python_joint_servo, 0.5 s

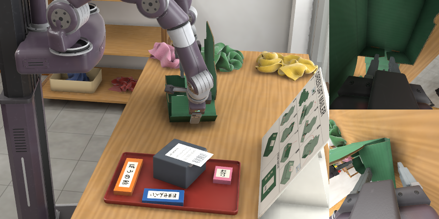R joints 17 44 54 60 54 52 -62, 442 -155 70, 0 67 -74, -1 -74 -67, 76. L joints -10 50 15 99 0 15 -80, 446 119 80, 2 0 -100, -100 0 -2, 31. Torso joints 793. Base. Camera 261 -1771 896, 5 89 -45, 100 -5 0
right.servo_j([0.290, 0.772, 0.937, 1.040, 0.949, 0.910, -1.077])
right.gripper.move(0.076)
left.servo_j([-0.175, 0.871, 0.263, 1.726, 0.001, 0.266, -1.400])
left.gripper.move(0.031)
torso.move(0.793)
base.move(0.000, 0.000, 0.000)

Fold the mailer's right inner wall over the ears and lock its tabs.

right.servo_j([0.074, 0.631, 0.965, 1.162, 0.958, 0.673, -0.911])
right.gripper.move(0.059)
left.servo_j([-0.175, 0.901, 0.262, 1.702, 0.002, 0.271, -1.397])
left.gripper.move(0.032)
torso.move(0.792)
